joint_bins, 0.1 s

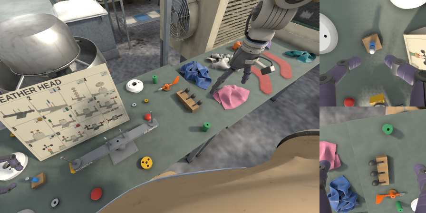R joints 144 58 -137 119 -79 23 52, 315 -404 254, -1 0 -100, 0 100 0, 126, tips 0 -74 146, 0 74 147. L joints 108 61 -126 113 -68 0 -50, 326 403 111, 0 0 -100, 99 -16 0, 36, tips 0 26 146, 0 -26 147. Torso joints 602. Base. Camera 84 -27 602, 55 -22 -81, -37 -93 0

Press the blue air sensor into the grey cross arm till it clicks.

128 128 128 128 128 128 128 255 128 128 128 128 128 128 116 127 129 124 135 122 125 73 128 128 128 128 128 128 128 128 128 128
